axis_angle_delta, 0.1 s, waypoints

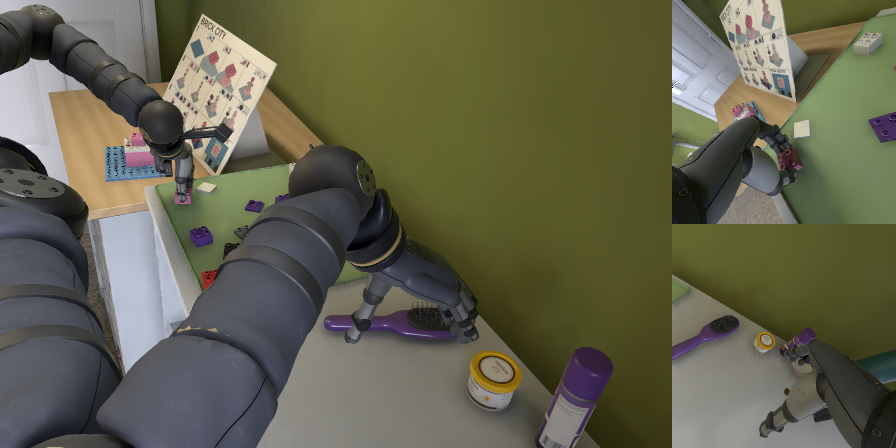R 370 -450 1051, 0 0 -100, 88 -48 0, 96, tips 15 -12 123, 21 106 124, 4 106 125, -13 107 122, -28 104 102. L 482 189 877, 0 0 -100, -61 -79 0, 25, tips 15 -26 124, 24 -66 125, 5 -66 125, -9 -40 60, -21 -39 55. Base. Camera -37 -701 1492, 62 56 -56, 71 -70 9

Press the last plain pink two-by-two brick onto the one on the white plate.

right position: 0.0 0.0 0.0
left position: 0.1 0.6 2.0; rotation: -0.31 0.55 -0.77 0.4; gripper: 1.2; thumb: 0.5 -4.0 -1.9; index: -0.3 2.1 -0.8; middle: 0.0 2.0 -0.9; ring: -0.1 0.0 -0.2; little: 0.0 -0.1 -0.3
base: 0.0 0.0 0.0
